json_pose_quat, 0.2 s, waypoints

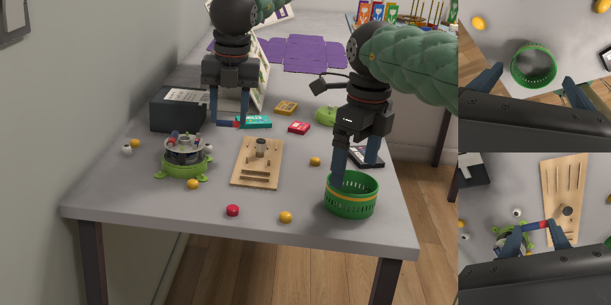R 810 -65 89, 0 0 -100, -99 12 0, 47. L 598 118 76, 0 0 -100, -69 -72 0, 108. Camera 862 858 474, -6 -89 -45, -100 4 4
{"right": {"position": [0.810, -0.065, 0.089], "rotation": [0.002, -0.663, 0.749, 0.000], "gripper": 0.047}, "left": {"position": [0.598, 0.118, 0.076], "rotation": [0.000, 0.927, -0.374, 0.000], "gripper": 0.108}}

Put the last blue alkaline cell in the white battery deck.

{"right": {"position": [0.817, -0.059, 0.094], "rotation": [0.001, -0.720, 0.694, 0.000], "gripper": 0.038}}
